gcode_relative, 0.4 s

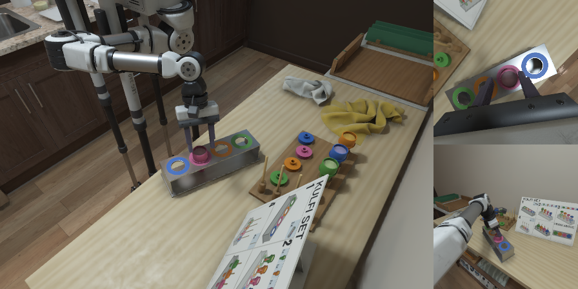R 568 -236 982, 26 -20 -94, -58 -82 1, 53. Base. Camera 970 -626 1553, -46 53 -71, 76 65 -2

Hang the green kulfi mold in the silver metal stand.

G91 G1 X71.9 Y48.2 Z32.0 A0.2 B-0.4 C9.1 S52.7
